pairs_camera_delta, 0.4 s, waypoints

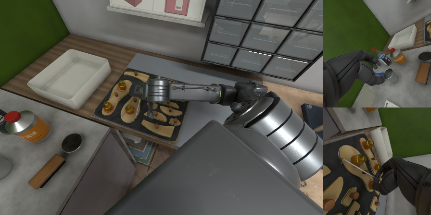R -91 -49 635, 9 10 99, -95 -30 12, 0, tips 14 33 91, 16 44 92, 6 37 59, -8 34 53, -18 33 48. L -483 196 252, -14 27 95, 40 90 -20, 30, tips 13 -18 105, 20 -61 106, 6 -61 106, -8 -34 55, -18 -33 50. Base. Head -40 56. Camera 601, 0 -56 -83

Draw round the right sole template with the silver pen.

R: position x=+3 y=+2 z=+12 thumb thumb_x=+0 thumb_y=+2 thumb_z=-1 index index_x=+0 index_y=-1 index_z=-1 middle middle_x=+0 middle_y=+0 middle_z=+0 ring ring_x=+0 ring_y=+0 ring_z=+2 little little_x=+0 little_y=+0 little_z=+1 | L: position x=+0 y=+0 z=+0 rotation rx=-0.1 ry=-0.5 rz=+0.0 grip=+1 thumb thumb_x=+0 thumb_y=+0 thumb_z=+0 index index_x=+0 index_y=-1 index_z=+0 little little_x=+0 little_y=+0 little_z=+0 | base forward=+0 left=+0 turn_left=+0.0 | head pan=+0.1 tilt=+0.0
